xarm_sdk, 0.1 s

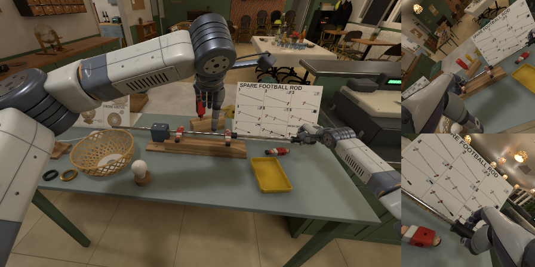R 765 -452 79, 34 -3 -94, 94 -7 34, 22, tips 15 29 124, 23 66 125, 6 66 125, -10 40 61, -21 39 55. L 548 -19 343, 0 0 -100, -100 0 0, 96, tips 15 12 123, 21 -106 124, 4 -106 125, -13 -107 122, -28 -104 102. Base. Head 2 38. Camera 136 3 597, 79 3 -62, 4 -100 0
right.set_servo_cartesian([765.3, -452.4, 79.3, 160.1, 0.1, 85.7])
right.set_gripper_position(193)
right.move_thumb(15.4, 29.0, 124.0)
right.move_index(22.5, 65.8, 125.1)
right.move_middle(6.5, 65.8, 124.7)
right.move_ring(-9.6, 40.1, 61.0)
right.move_little(-21.0, 39.5, 55.5)
left.set_servo_cartesian([547.6, -19.1, 342.5, 180.0, 0.0, -90.0])
left.set_gripper_position(850)
left.move_thumb(15.1, 12.0, 123.1)
left.move_index(21.1, -105.7, 124.2)
left.move_middle(4.0, -106.2, 125.3)
left.move_ring(-12.5, -106.9, 121.6)
left.move_little(-28.1, -104.4, 102.2)
base.move(0.0, 0.0, 0.0)
head.move(2.0, 38.1)

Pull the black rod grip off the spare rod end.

right.set_servo_cartesian([763.8, -471.1, 79.3, 160.2, 0.1, 85.5])
right.set_gripper_position(62)
right.move_thumb(20.3, 66.2, 106.1)
right.move_index(20.8, 45.3, 117.5)
right.move_middle(5.3, 46.7, 115.9)
right.move_ring(-9.6, 40.1, 58.8)
right.move_little(-20.9, 40.4, 53.8)
left.set_servo_cartesian([547.7, -19.2, 342.1, 180.0, 0.0, -90.0])
base.move(0.0, 0.2, 0.0)
